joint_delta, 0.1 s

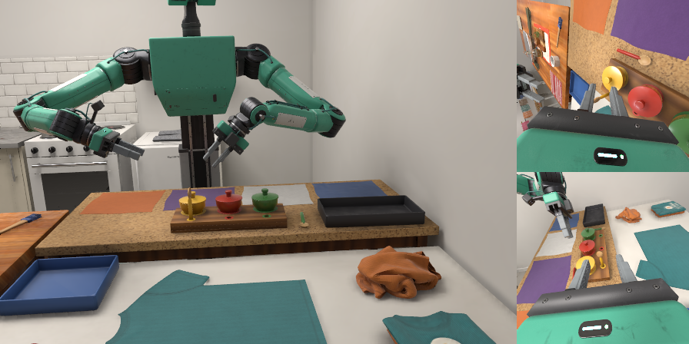R joints 53 52 -59 92 -54 56 -70, 626 -181 248, 9 90 -43, 100 -10 1, 50. L joints 45 38 -57 112 79 -64 60, 517 30 190, 4 -69 -72, -2 72 -69, 27. Torso joints 788. Base. Camera 1919 -21 503, -96 14 -25, 15 99 -3

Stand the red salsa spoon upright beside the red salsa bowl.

L497500498506487497541500 B500500500
